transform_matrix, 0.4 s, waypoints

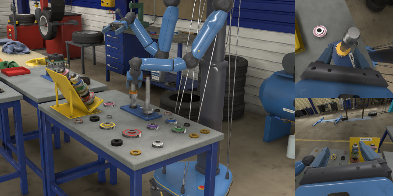R 459 -357 494, 91 28 -31, 30 -95 0, 94. L 392 -201 166, -31 -55 -78, -87 49 0, 64. Base. Camera 1770 1695 815, -59 -75 -30, -79 62 1
right matrix: 0.297 0.298 0.907 0.459 0.092 -0.955 0.284 -0.357 0.950 -0.001 -0.311 0.494; gripper: 0.094
left matrix: -0.379 -0.871 -0.313 0.392 -0.677 0.492 -0.548 -0.201 0.631 0.004 -0.776 0.166; gripper: 0.064
base: 0.000 0.000 0.000

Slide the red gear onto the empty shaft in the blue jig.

right matrix: 0.297 0.298 0.907 0.459 0.092 -0.955 0.283 -0.356 0.950 0.000 -0.311 0.494
left matrix: -0.080 -0.968 -0.240 0.457 -0.753 0.216 -0.622 -0.131 0.653 0.131 -0.746 0.167
